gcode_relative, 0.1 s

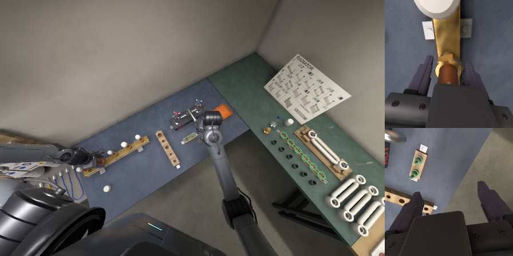R 462 33 231, 0 0 -100, 0 -100 0, 94. L 93 600 80, 0 0 -100, 76 65 0, 52. Base. Head 22 69. Camera 212 21 945, 34 14 -93, 37 -93 0

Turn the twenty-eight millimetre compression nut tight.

T2 G91 G1 X0.2 Y0.1 Z-0.6 A0.0 B0.0 C11.3 S52.4
